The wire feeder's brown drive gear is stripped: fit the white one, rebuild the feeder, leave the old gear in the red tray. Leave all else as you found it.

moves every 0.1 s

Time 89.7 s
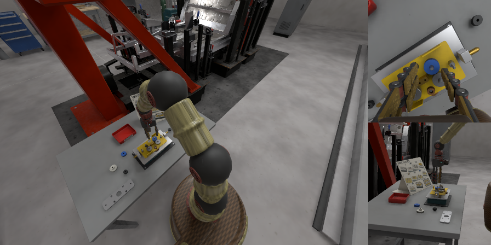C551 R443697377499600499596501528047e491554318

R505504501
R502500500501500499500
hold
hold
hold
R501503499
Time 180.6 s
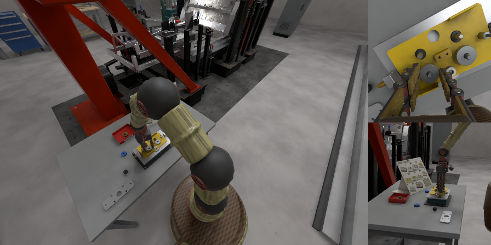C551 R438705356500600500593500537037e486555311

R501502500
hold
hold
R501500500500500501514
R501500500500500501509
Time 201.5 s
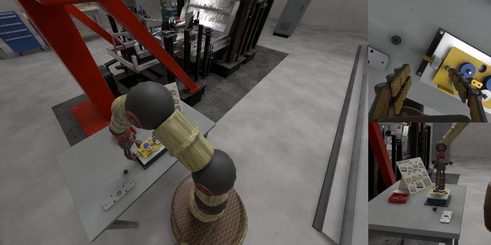C551 R420695338500600500519499598076e483551299

R476516442499473501500
R477518442499473501500
R476519442499472501500
R477521443499472501500
R477524445499473501500
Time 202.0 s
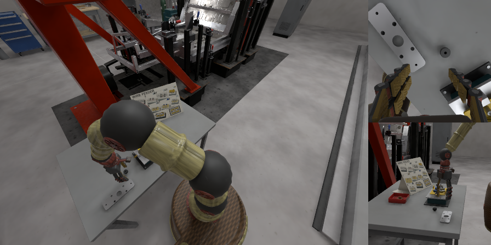C551 R407705309500600501471500596076e472555289

R479527447499473500500
R482527455499473501500
R486526465499474501500
R492522479499480501500
R497516489499487501500
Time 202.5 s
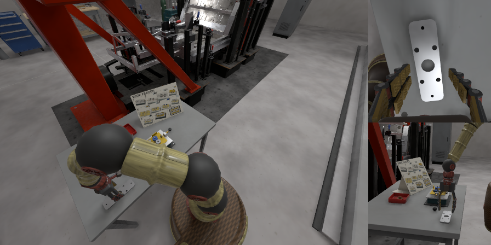C551 R399719289501600501432500574076e461564281

R500508497499494501500
R500502499499498501500
hold
hold
R502501500
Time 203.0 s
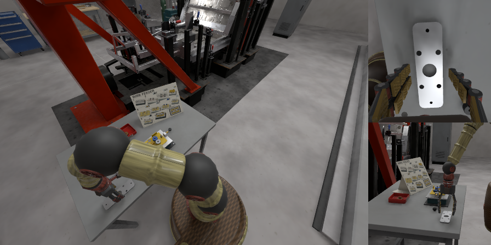C551 R398721287500600500429500570076e459566280

R502505500
R502508500
R501509500
R501508500
R502506500
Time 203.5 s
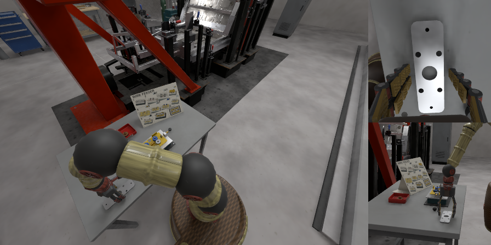C551 R399726287500600499429501570076e457569281

R502503500
R502501500500499500474
hold
hold
hold
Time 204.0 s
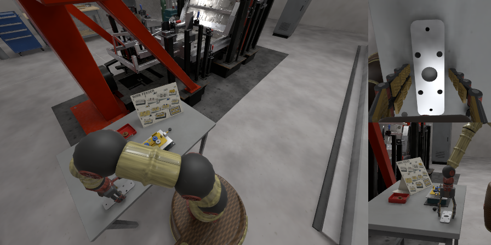C551 R399727288500600499428501569076e456570281

hold
hold
hold
hold
hold
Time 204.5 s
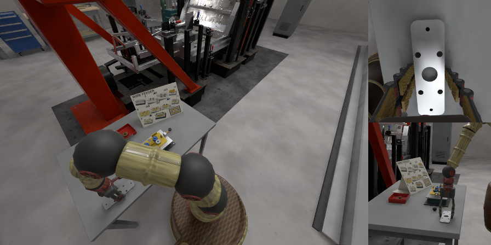C551 R399727288500600499428501569058e456570281

hold
R501497500
R501489500
R502478501
R505462507
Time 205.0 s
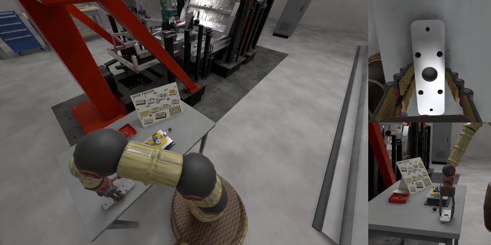C551 R399725287500600499428501569058e458567281

R510451515
R516448528
R522454539
R526463547
R528470552
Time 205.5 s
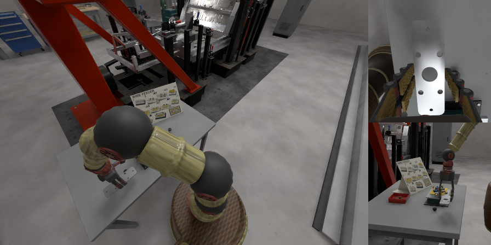C551 R405703300499600499428500569058e474553286

R530477554
R532481556
R532485557
R533488558
R533492558
